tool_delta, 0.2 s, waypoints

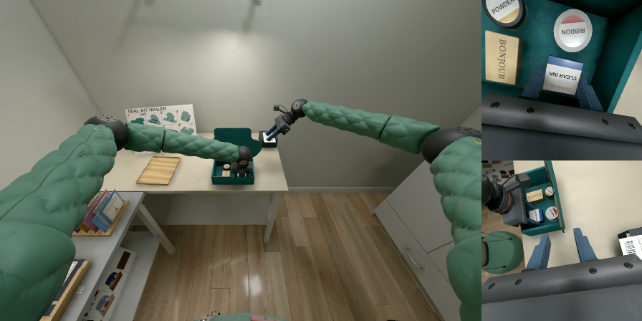R 151 517 754, -64 77 0, 0 0 100, 40. L 5 711 642, -1 97 26, 100 0 1, 51. Base. Head 0 42. Camera 1542, 0 68 73, 100 0 0

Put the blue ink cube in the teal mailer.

R499500499500500500500 L498500509500500500513 E501500
